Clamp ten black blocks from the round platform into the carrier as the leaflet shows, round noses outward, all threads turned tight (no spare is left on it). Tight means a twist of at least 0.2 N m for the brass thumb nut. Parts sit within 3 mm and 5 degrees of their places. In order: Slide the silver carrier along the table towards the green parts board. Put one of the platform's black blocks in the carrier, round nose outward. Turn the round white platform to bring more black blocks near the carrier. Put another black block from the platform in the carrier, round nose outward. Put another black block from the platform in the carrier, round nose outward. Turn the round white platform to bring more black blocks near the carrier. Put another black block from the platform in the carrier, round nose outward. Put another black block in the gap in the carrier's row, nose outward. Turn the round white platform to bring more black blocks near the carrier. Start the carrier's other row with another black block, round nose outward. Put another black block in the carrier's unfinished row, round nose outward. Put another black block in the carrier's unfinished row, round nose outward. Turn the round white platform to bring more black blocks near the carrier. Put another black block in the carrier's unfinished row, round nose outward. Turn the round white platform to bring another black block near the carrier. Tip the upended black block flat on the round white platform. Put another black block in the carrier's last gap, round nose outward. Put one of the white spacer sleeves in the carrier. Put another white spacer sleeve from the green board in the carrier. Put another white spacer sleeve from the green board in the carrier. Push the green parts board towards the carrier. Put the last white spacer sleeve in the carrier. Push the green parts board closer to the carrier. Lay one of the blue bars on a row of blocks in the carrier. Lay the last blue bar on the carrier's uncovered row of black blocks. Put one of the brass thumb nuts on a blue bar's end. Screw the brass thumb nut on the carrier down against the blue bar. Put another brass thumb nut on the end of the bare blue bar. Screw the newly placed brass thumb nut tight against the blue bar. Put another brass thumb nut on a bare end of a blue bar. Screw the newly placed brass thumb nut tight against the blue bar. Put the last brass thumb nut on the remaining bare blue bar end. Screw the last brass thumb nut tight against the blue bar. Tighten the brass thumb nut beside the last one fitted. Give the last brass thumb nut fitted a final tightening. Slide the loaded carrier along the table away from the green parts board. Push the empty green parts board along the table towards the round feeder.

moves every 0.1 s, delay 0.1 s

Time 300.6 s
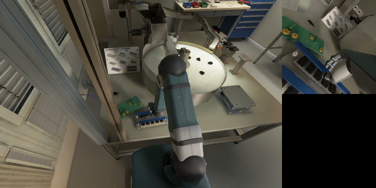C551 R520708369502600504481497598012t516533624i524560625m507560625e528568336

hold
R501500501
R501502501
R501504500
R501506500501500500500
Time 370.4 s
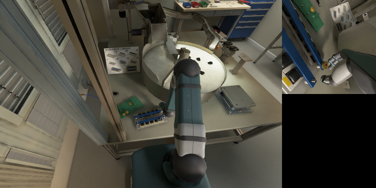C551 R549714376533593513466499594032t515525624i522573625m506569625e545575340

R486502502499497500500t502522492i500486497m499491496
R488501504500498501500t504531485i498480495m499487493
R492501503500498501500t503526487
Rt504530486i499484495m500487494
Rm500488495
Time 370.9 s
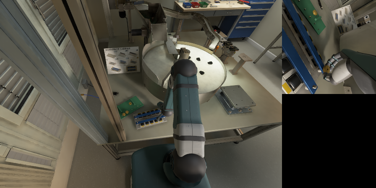C551 R545715377533594513462500593015t515535622i523568624m505562623e542576341

R496499500500500501500i499484496
R497499500499505504500
R498500501497510509500
R498499501496514511500
R499499501497515511500
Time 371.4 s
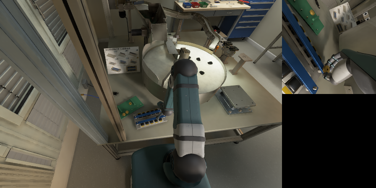C551 R545715377528595509468500595015t514534622i523567625m505561623e543575341

R499499501498515511500
R499499501498515511500t508531485
R500499501499515511500
R501499501500515511500
R501500501500515511500
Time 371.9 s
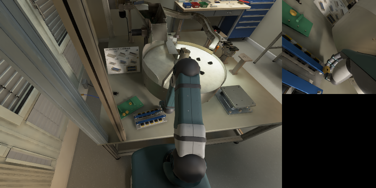C551 R545715377510599500494500600014t511535622i524566625m505562623e544574340

R501500501501515511500
R501500500502515511500t513530485
R501500500502516511500
R501500501502515511500
R501499501503515510500t514528486i497485495
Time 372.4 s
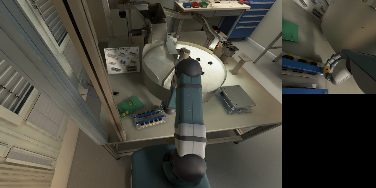C551 R545715377492600502521500598011t509537621i525566625m505560623e546575340

R502499500504515511500
R502500500504516511500
R502500499505515511500t516527487i496483494
R502500499506515511500
R501500500504511508500t516528486i496479492m500490496
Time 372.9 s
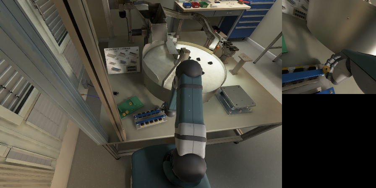C551 R545715377476596512545500589008t510540620i525567625m505558622e548577341

R500499501502505504500t514526487i497476492m500493498
hold
Ri497475491
R500500500500500500500t513526486i496473490m500493497
hold
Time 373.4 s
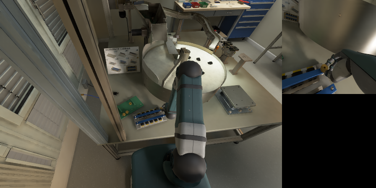C551 R545715377471594518553500585002t514543621i525569626m505551620e548578342

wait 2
Rt512525487i496475491
Rt506513495i497487497m499497499
R499499502501501501500t500499500i499500500m500501500
Rt500498500i500502500m500502500
Rt501496500i500504500m501504500
Rt502488501i500508499m501512502
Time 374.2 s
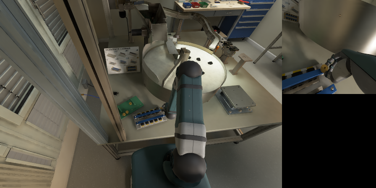C551 R546715377471594518553500585006t513540621i525571626m506552621e549578342

Rt503484502m501514503
Rt503482503i499501500m500513504
Rt501491502i499494500m500508502
Rt500498501
Ri500495500m500502501
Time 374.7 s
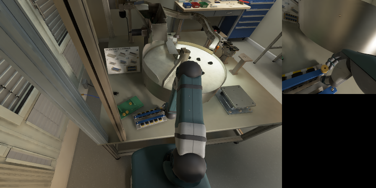C551 R546715377471594519553500585034t516522624i524573625m507568625e549578342

hold
hold
hold
R490495502499496499500t500493500i500507500m500508500
R480489505499491497500t500490500i500510500m500511500
R468484508499486495500i500510500
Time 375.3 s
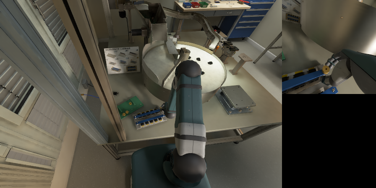C551 R543713378471594517550500587037t515521624i524573626m507573626e547578341

R461482510499484495500i500505500
R456484510498482494500
R454488508499481494500t500499500
R452492506499481494500
R452495504499482494500
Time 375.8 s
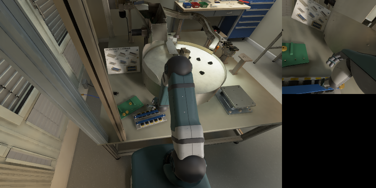C551 R523706382478597507521498598052t515514624i524580626m507580626e534569337

R451497502500482495500
R450499500500482495500
R450502498500481494500
R451504495500481494500
R450506493501482495500
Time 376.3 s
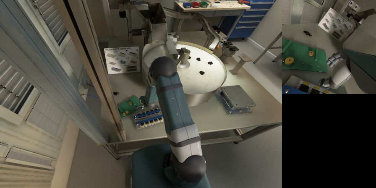C551 R498706383488599500487498599052t515513624i524580626m507580626e520569335

R450508492501482495500
R451513490501482495500
R453517488501482495500
R461516489501486496500
R472511492501490498500
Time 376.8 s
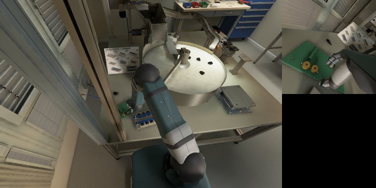C551 R474712378499600499455500589052t515513624i524580626m507580626e504575332

R485505495501495499500
R494501498
hold
hold
R500509499t500505500i500495500m500495500
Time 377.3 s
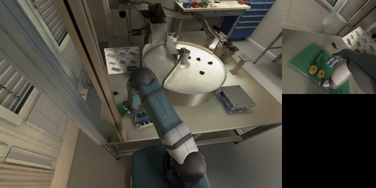C551 R468714377500600500449500586052t515513624i524580626m507580626e500578331

R500517498
R500519499t500505500i500495500m500495500
R500515500500500500500t500501500i500499500m500499500
R500508500t500509499i499495499m499495499
Rt500502500i500498500m500498500
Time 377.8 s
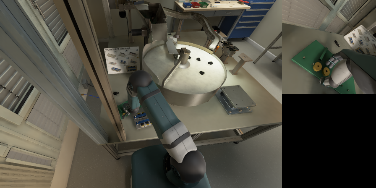C551 R469722377500600500449500586042t516518624i524575626m507575625e498584334

R500500500t500509499i499494499m500495499
Rt500498500i500501500m500501500
Rt500504500i500495500m500495500
Rt500509501i501490501m500489501
Ri500489500
Ri500495500m500496500
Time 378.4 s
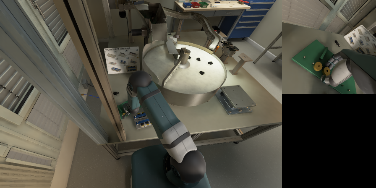C551 R468722377500600500449500586027t516526624i524568626m507568625e498584334

Rt500503498i499499499m500499498
Rt500508497i499498499m500497498
Rt500507497
Rt500508498i500495499m499495499
R500498500t500507498m499494498
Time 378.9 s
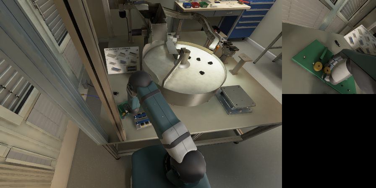C551 R468722377500600500449500586019t515530624i523564625m507565625e498584334

R500490500
R500482500m500495498
R500479500
R500482500
R500489500
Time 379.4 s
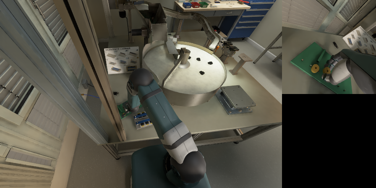C551 R468716377500600500449500586018t515530624i524563625m506564625e499579332

hold
hold
hold
R509495497500501500500
R519490492500502500500
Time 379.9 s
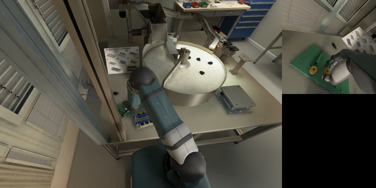C551 R469713377500600500449500586018t515530624i524563625m506564625e500577331

R530484488500504500500
R537481485501505500500
R539479483501506500500
R538480479500505500500t501510498i499496499m500495498
R529485471m500494498
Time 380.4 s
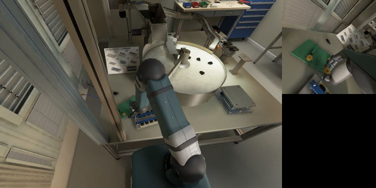C551 R485704369500600502457498590018t515530624i524563625m506564625e508566329

R518491464500499499500t501511497i499495499
R508496462501497500500
R501500465501496500500
R499507476500496500500t501509498i499496499m500495498
R499513486t501507498
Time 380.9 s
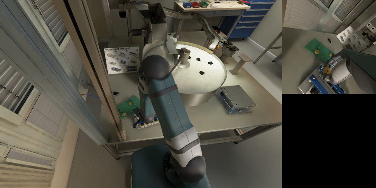C551 R492701351500600503454497589018t515530624i524563626m507564625e509560325

R499510495
Ri499497498
Rm499496498
hold
R500501500
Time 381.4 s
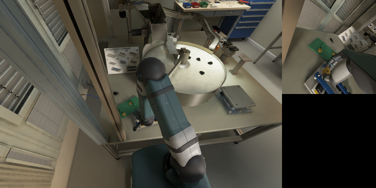C551 R491704349500600503453498588018t515530624i523563625m506563625e507564326

R500503500498501500500
R500504500497501499500
R500505500497501499500
R500506500
R500506500
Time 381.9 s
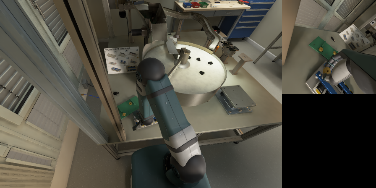C551 R491706349501600499454501589018t516530624i523563625m506563625e507565327

R500505500
R501505500
R501506500
R500506500
R500505500
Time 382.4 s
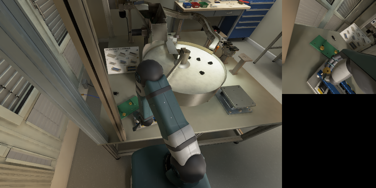C551 R492709349501600499454501589018t516530624i523563625m506563625e506568329

R500505499
R500506499
R500506500
R500506500
R500505500
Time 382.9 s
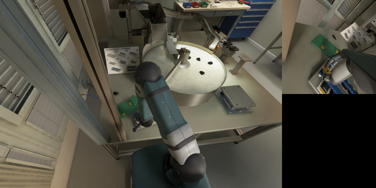C551 R492712349501600499454501589018t516530624i523563625m506563625e505571330

R500505500t499508498i500497500
R500504500
hold
R500500500t500510497i500496499
hold
hold
Rm500496499
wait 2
R500500500t500505499i499498499m500497499
R500499500t500501500i500499500m500499500
Rt500498500i500502500m500502500
R500497500t500496500i500504500m500504500
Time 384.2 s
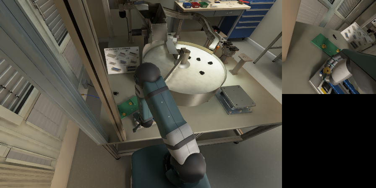C551 R492714349501600499454501589019t515529624i524563625m506564625e505573331

R500489500t500491500i500511500m500510500
R500480500499500500500t500490500m500509500
R500479501496500498500t500494500
R499484501493500496500
R499491502489500494500
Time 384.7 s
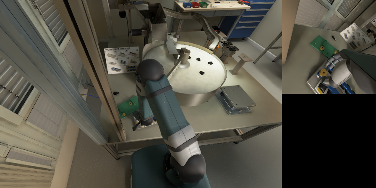C551 R491707349502600497454504589039t515520624i524574625m506574625e507565327

R499497502486500493500
R498499503485500492500i499500500
R498499503485500492500
R498499502484500492500
R499499502484500492500
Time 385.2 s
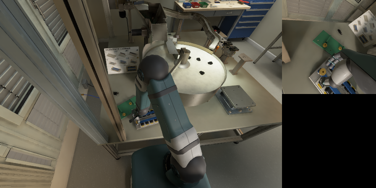C551 R491705349514595473457530585040t515519624i524574625m506574625e509560323

R499499502485500492500
R499499502486500492500
R499500502488500494500
R499500501492500496500
R500500500496500498500
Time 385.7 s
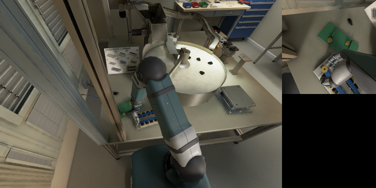C551 R491704349526582449463557573040t515519624i523574625m506574625e507563325

R500500500
hold
hold
R503502496
R505504491
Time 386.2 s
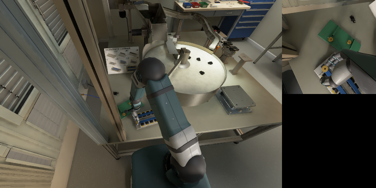C551 R491704349527580446464560571040t515519624i523574625m506574625e507564326

R506505490
R505505491
R503507494
R501508497500504500500
R499505499500523500500
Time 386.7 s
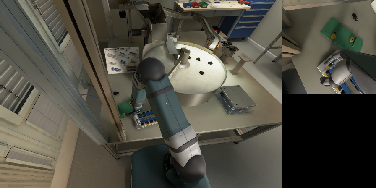C551 R493707345527580447464560572039t515519624i523573625m506573625e507564327

R498504498499543500500m501502501
R497503498499554500500i501504500
R497503499499556500500i501505501m501504502
R496503500499555500500
R496503502499555500500i501506501m501505502
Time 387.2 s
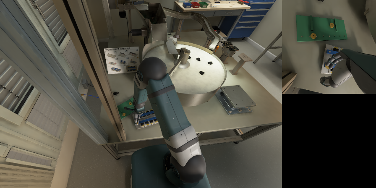C551 R490707345479580444527560576037t515519624i523571625m506572624e508564327

R497504503499555500500
R497504503499554500500i502507501m501506502
R497503504499553500500i502508501
R498503505500553500500m501508503
R499504505500553500500i502509501m500508503
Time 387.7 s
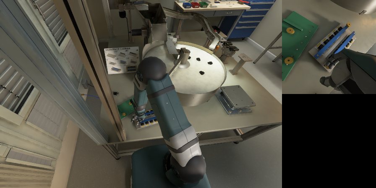C551 R487707348442580485578560519037t515519624i524571625m507572624e507563326

R500504505500549500500i502510501
R499504504500531500500m500509502
R499504503500512500500i502511501m501510502
hold
R499504502i502511501m501510502
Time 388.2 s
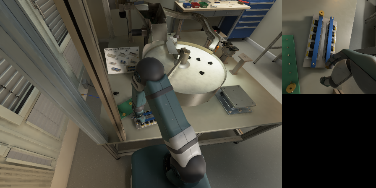C551 R488707351443580518576560474038t515519624i524572625m506572625e506563325

R499503502i502512501
R499500502m501511502
R499497503501497501500
R499498501501479501500i501510501m501509502
R499500498501459501500i501507501
R499501496500449500500i501505501m501503501
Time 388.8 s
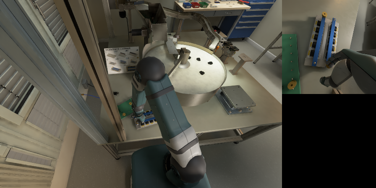C551 R487706351441580512578560484044t515519624i524579626m507579626e506562324

R500501496500446500500i501503500
R500502496500445500500i500501500m500500501
R500502496501445500500i501500500m499498500
R501502496501445500500i500499500m499498499
R503502496500444500500i500498500m500497499
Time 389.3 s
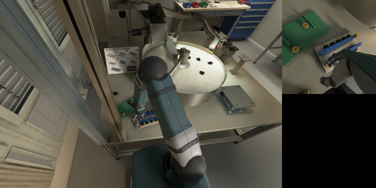C551 R488705347456580459558560555045t515519624i525580626m507579627e508562326

R504501497500443500500i499498500m500497499
R504501498500443500500i499498500m500497499
R504500499500443500500i499498500
R505500500500443500500i500498499
R505500501500443500500i500498500m500499500
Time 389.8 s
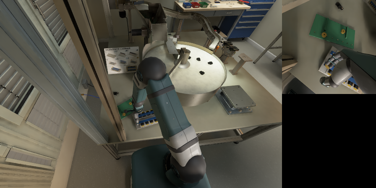C551 R492706344513580441483560578042t515519624i524577626m507575626e507564326

R505500502500442500500
R504500503500442500500i500499500
R504500503500442500500
R503500504500442500500
R502500505500442500500
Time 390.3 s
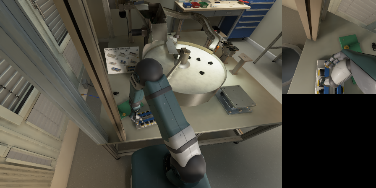C551 R496706347558580483423560523040t515519624i524574625m506574626e505564325

R501500505500442500500
R500500505500442500500
R498500504500443500500
R498500504500444500500
R497500504500444500500
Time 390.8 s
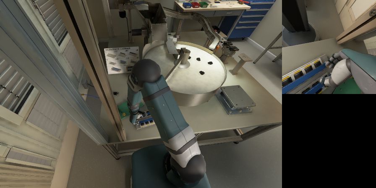C551 R496706352543580542442560445040t515519624i524574625m506574626e503563323

R497500504500444500500
R496500502500445500500
R496500501500449500500
R497504500500468500500
R500507499500491500500
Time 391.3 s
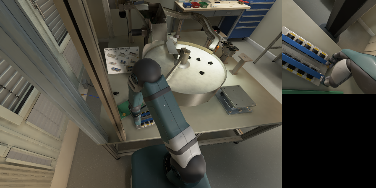C551 R492706354488580559515560422040t515519624i524574625m506574626e503562323

R502506499500520500500
R503504500500543500500
R504504500500554500500i500504501m500504501
R504504499500556500500m500505501
R503504498501557500500i501505501
